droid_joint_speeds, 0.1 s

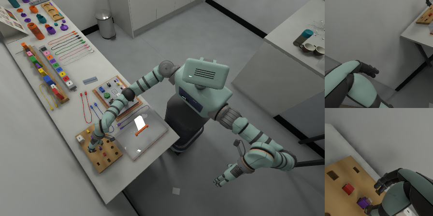R joints 71 31 -23 69 59 -97 59, 713 -191 82, 0 0 -100, 100 -4 0, 36, tips 13 15 104, 20 64 105, 5 64 105. L joints -13 93 73 128 140 -118 79, 351 371 306, 0 0 -100, -100 0 0, 81, tips 13 10 103, 18 -89 104, 3 -90 105. Torso joints 166. Base. Camera 596 174 1019, -34 -28 -90, -72 69 6

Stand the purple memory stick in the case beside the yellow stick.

[-0.07, -0.01, -0.03, -0.09, -0.10, 0.21, -0.11, 0.62, -0.001, 0.025, 0.000, 0.000, -0.025, 0.000, 0.000, -0.020, 0.000, 0.00, 0.00, 0.00, 0.00, 0.00, 0.00, 0.00, 0.00, 0.000, 0.000, 0.000, 0.000, 0.000, 0.000, 0.000, 0.000, 0.000, 0.000, 0.000, 0.000, 0.00]
